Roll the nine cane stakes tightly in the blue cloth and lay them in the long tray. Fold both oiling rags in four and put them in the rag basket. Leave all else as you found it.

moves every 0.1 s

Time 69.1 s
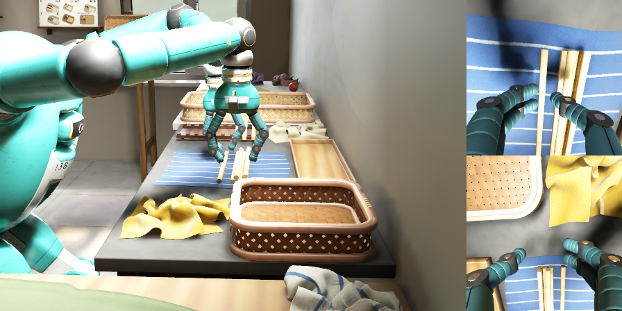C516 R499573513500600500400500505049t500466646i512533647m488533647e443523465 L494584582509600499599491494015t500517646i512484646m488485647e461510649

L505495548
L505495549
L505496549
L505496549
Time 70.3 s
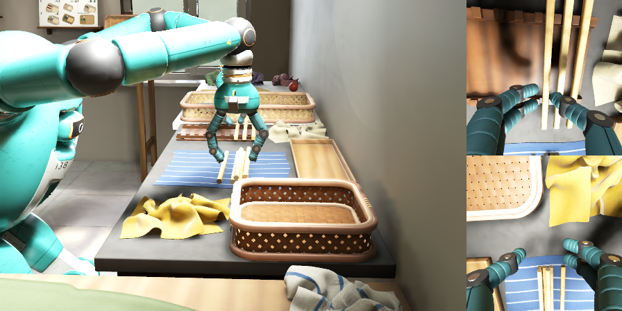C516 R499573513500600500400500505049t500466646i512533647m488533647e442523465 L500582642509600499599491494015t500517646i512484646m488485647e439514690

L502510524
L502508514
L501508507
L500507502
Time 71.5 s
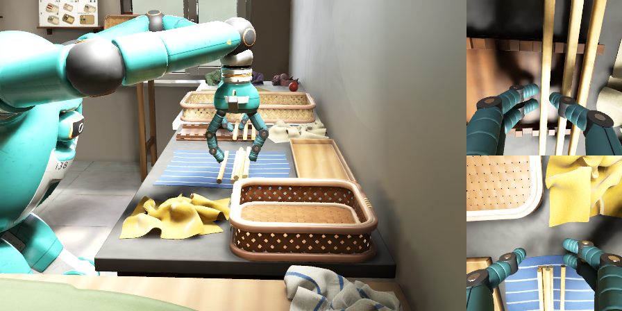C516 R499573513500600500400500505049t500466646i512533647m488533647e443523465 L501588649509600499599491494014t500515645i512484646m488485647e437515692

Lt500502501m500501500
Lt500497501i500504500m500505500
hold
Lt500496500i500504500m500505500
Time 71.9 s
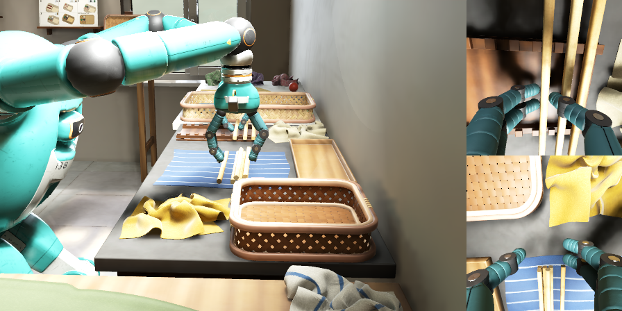C516 R499573513500600500400500505049t500466646i512533647m488533647e443523465 L501588649509600499599491494011t500515645i512486646m488487647e437515692

Lt500501500i500504500m500501500
Lt500497499i500501500m500502499
Lt500494498i500503499m500505498
Lt500490496i500505498m500507497
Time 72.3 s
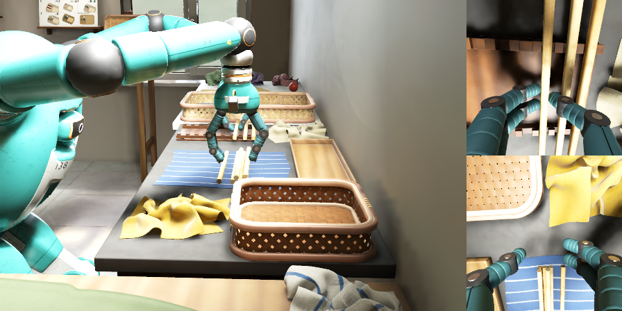C516 R499573513500600500400500505049t500466646i512533647m488533647e443523465 L501588649509600499599491494008t500513646i512488647m488488647e437515692

Li500506497
Lt500491496m500508497
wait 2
L500499500i500506498
L500497500
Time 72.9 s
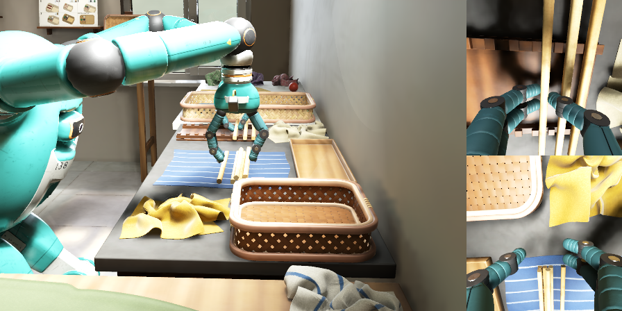C516 R499573513500600500400500505049t500466646i512533647m488533647e443523465 L501588649509600499599491494007t500512645i512488646m488488647e437515692

L500493500
L500491499
L499488493
L497486486
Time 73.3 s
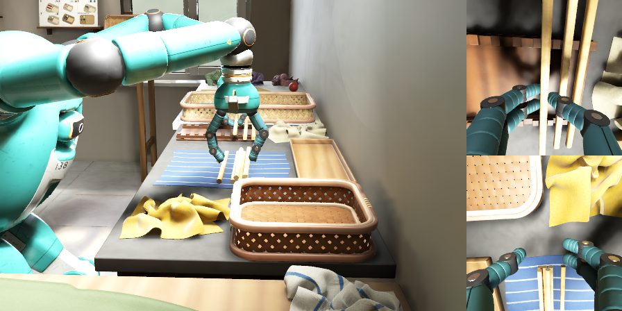C516 R499573513500600500400500505049t500466646i512533647m488533647e443523465 L501584647509600499599491494007t500512645i512488646m488488647e437514692

L495486475
L493489465500500501500
L492495457500500502500
L492499453500500502500e520493477
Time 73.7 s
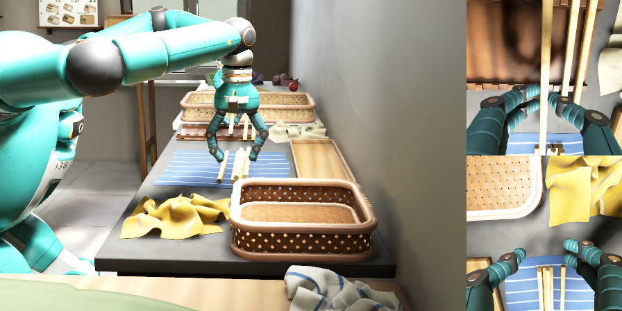C516 R499573513500600500400500505049t500466646i512533647m488533647e443523465 L498580634507600500600493494007t500512645i512488646m488488647e442512686

L492501451500500502500e521493474
L491501451500500502500e521496473
L490501451e520496471
L490501451500501502500e519494468
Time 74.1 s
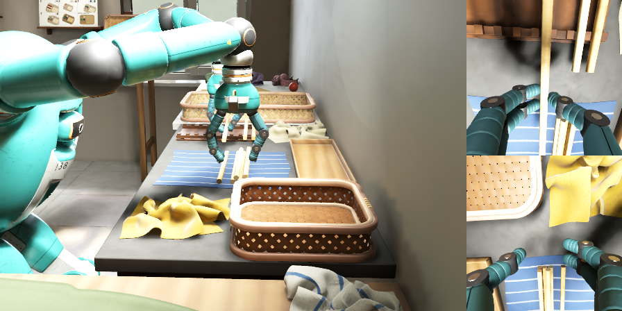C516 R499573513500600500400500505049t500466646i512533647m488533647e443523465 L493580610505600500600495494007t500512645i512488646m488488647e451509674

L491501451
L491500451499500502500
L491500452499500502500
L491501451500500502500
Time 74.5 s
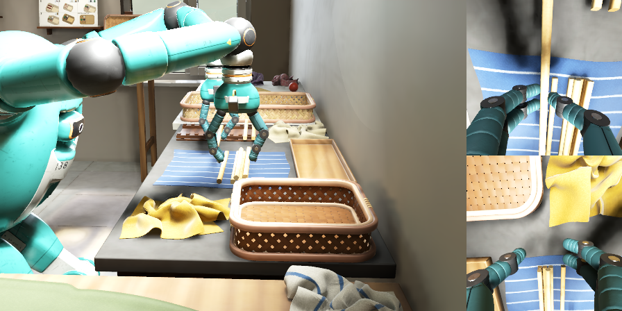C516 R499573513500600500400500505049t500466646i512533647m488533647e443523465 L489580588502600500600498494007t500512645i512488646m488488647e458508658

L491502453500500502500
L492504457
L493508466e506501470
L495511474
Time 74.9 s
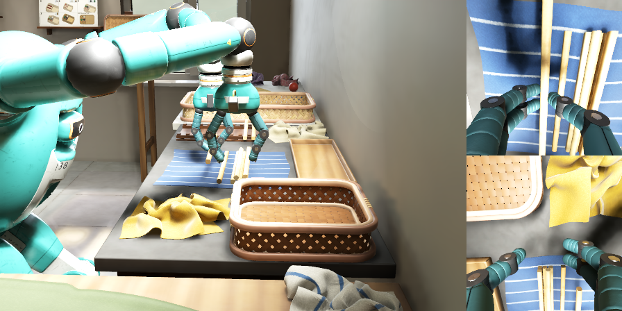C516 R499573512500600500400500505049t500466646i512533647m488533647e443523465 L485583571500600501600500494007t500512645i512488646m488488647e463509641

L496512480499500500500
L497513484
L499511490
L500509495
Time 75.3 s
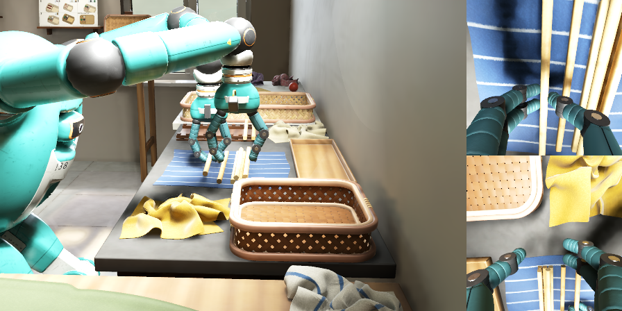C516 R499573513500600500400500505049t500466646i512533647m488533647e443523465 L484588565500600500600500494007t500512645i512488646m488488647e464512635

L501507499
L502506500
L503504500t500492497i500507497
L503503500
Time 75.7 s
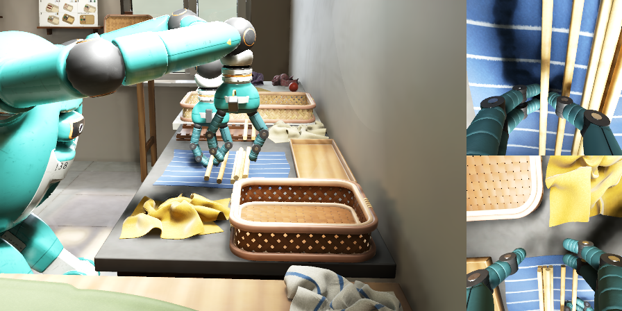C516 R499573513500600500400500505049t500466646i512533647m488533647e443523465 L485590565500600500600500494007t500512645i512488646m488488647e465514634

L504501500
L505500500
L505499500
L504500500
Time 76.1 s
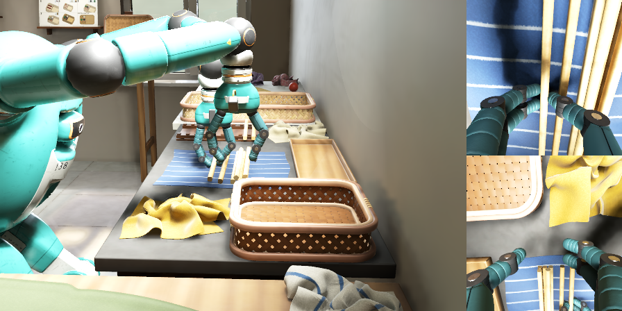C516 R499573513500600500400500505049t500466646i512533647m488533647e443523465 L487590565500600500600500494007t500512645i512488646m488488647e465514634

L504500500
L505500500
L505500500
L504500499
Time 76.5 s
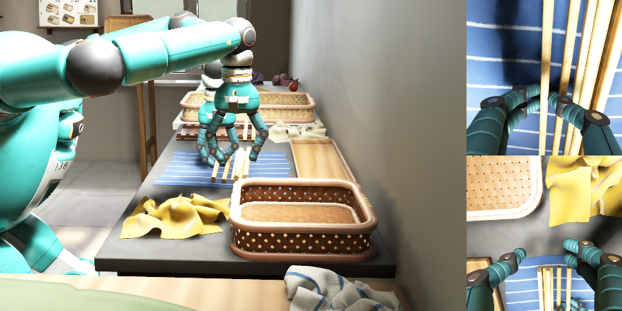C516 R499573513500600500400500505049t500466646i512533647m488533647e443523465 L489591565500600500600500494007t500512645i512488646m488488647e465515633

L504500499
L504500500
L503500500
L502500500
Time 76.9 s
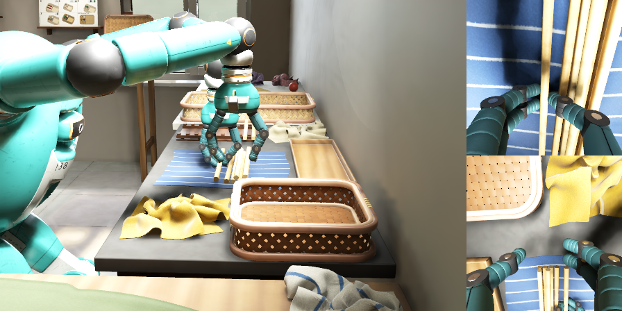C516 R499573513500600500400500505049t500466646i512533647m488533647e443523465 L491590565500600500600500494007t500512645i512488646m488488647e465515633

hold
L501500500
hold
hold
L499498500500500498500
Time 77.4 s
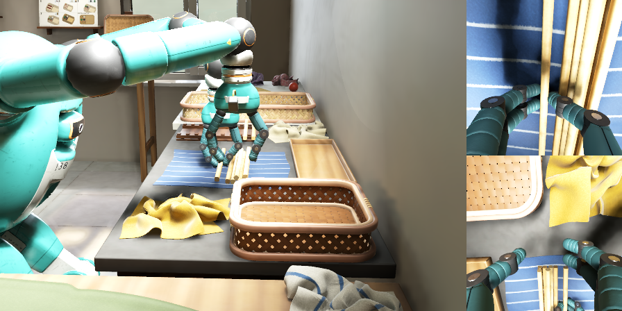C516 R499573513500600500400500505049t500466646i512533647m488533647e443523465 L491590565500600500600500494007t500512645i512488646m488488647e465515633

L499496500500501496500
L500493500500501495500
L502492500500500494500
L506492500500500496500
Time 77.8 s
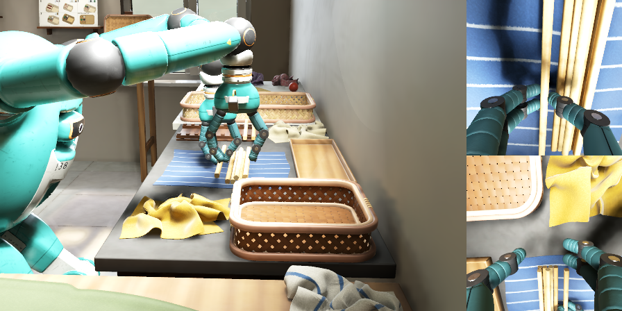C516 R499573513500600500400500505049t500466646i512533647m488533647e443523465 L491588565508600500599492493007t500512645i512488646m488488647e464512633

L510492500
L512494499
L512498499
L511501500
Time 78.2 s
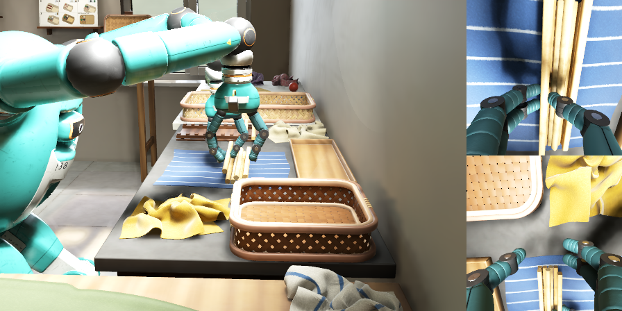C516 R499573513500600500400500505049t500466646i512533647m488533647e443523465 L496586564508600500599492493007t500512645i512488646m488488647e464513632

L509502500
L506502499
hold
L500501500
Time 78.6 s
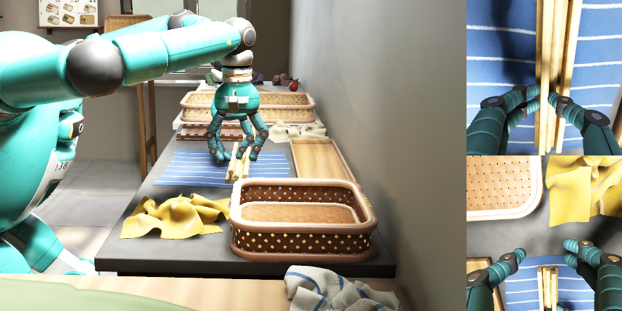C516 R499573513500600500400500505049t500466646i512533647m488533647e443523465 L499586564508600500599492493007t500512645i512488646m488488647e465514631

hold
hold
hold
Lt500496499i500504499m500504499
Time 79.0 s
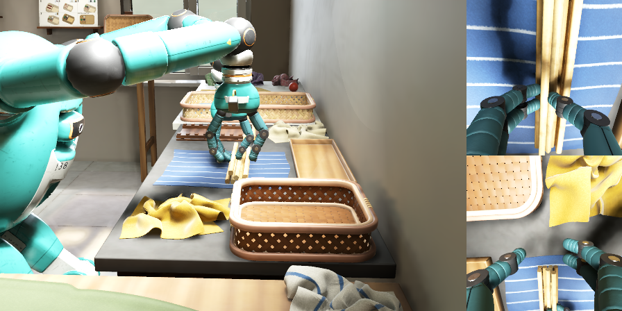C516 R499573513500600500400500505049t500466646i512533647m488533647e443523465 L499586564508600500599492493007t500512645i512488646m488488647e465514631

Lt500501500i500501500m500501500
Lt500501500i500498500m500498500
Lt500503500i500497500m500497500
hold
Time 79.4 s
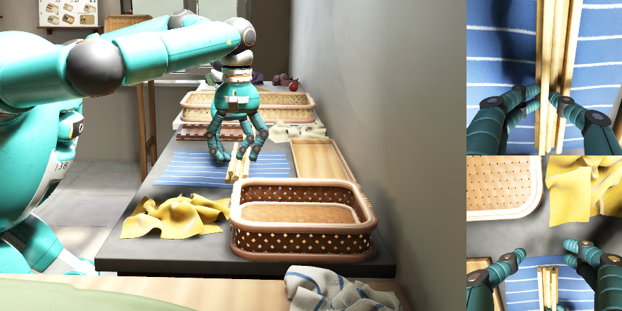C516 R499573513500600500400500505049t500466646i512533647m488533647e443523465 L499586564508600500599492493011t500515646i512486646m488486647e465514631

hold
Lm500499500
hold
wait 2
L500497500
